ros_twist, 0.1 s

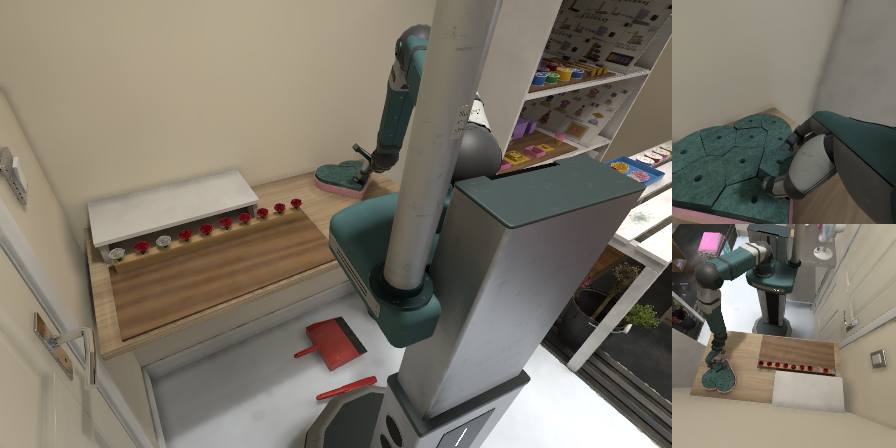R 668 -178 61, 45 31 -84, 57 -82 0, 28, tips 15 16 124, 15 74 125, 7 44 70. Base. Camera -331 417 734, 70 -36 -61, -41 -91 6

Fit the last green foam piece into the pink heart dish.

twist: {linear: {x: 0.000, y: 0.000, z: 0.000}, angular: {x: 0.00, y: 0.00, z: 0.00}}
gripper: {position: 0.032}
thumb: {thumb_x: 0.000, thumb_y: -0.024, thumb_z: 0.000}
index: {index_x: 0.000, index_y: 0.025, index_z: 0.001}
middle: {middle_x: 0.000, middle_y: 0.000, middle_z: 0.000}
cmd_vel: {linear: {x: 0.000, y: 0.000}, angular: {z: 0.00}}
